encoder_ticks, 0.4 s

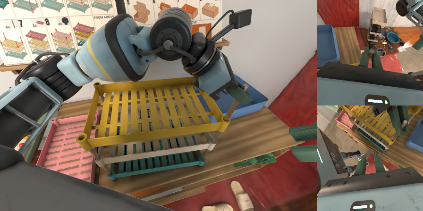R joints 100 48 -29 138 -65 96 20, 297 -147 459, 15 55 -82, 96 -27 0, 24. L joints 106 21 -67 108 -89 56 2, 428 -107 422, 7 -82 -57, -100 -9 0, 11. Torso joints 455. Base. Head 15 46. Camera 162 21 621, 67 18 -72, 26 -97 0
3181,2594,1716,3615,1310,3145,2275,24,3252,2288,1286,3281,1032,2690,2071,11,455,0,0,2048,2218,2570

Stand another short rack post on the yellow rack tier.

3181,2594,1716,3615,1310,3145,2275,24,3242,2290,1279,3283,1021,2682,2070,0,455,0,0,2048,2217,2570
